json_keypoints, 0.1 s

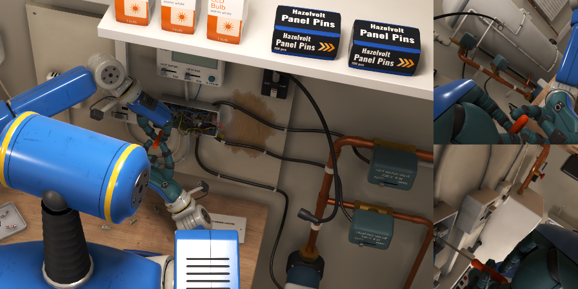R 588 -75 291, 21 2 98, 17 98 -5, 8, tips 15 31 124, 16 62 125, 7 44 71. L 607 -78 303, 16 -8 -98, 17 98 -5, 0, tips 15 -38 124, 16 -56 125, 6 -45 63. Camera -590 -215 1515, 70 0 -71, 6 -100 6
{"right": {"points": [561.9, -77.1, 173.9, 585.2, -88.9, 291.8, 589.9, -61.7, 290.4], "thumb": [15.3, 30.5, 124.5], "index": [15.8, 62.5, 125.1], "middle": [6.5, 43.7, 71.3]}, "left": {"points": [587.5, -68.9, 420.7, 608.8, -68.4, 302.2, 605.3, -88.1, 303.2], "thumb": [14.8, -37.9, 123.6], "index": [16.1, -56.4, 125.0], "middle": [6.1, -45.1, 62.8]}}

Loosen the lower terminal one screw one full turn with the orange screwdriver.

{"right": {"points": [562.0, -77.4, 173.7, 585.4, -89.2, 291.6, 590.1, -62.1, 290.1], "thumb": [15.5, 31.0, 124.0], "index": [15.8, 62.4, 125.0], "middle": [6.5, 43.7, 73.3]}, "left": {"points": [588.4, -69.4, 419.2, 609.7, -68.9, 300.7, 606.3, -88.6, 301.7], "thumb": [19.2, -69.9, 107.6], "index": [23.0, -24.5, 106.5], "middle": [6.0, -45.0, 63.4]}}
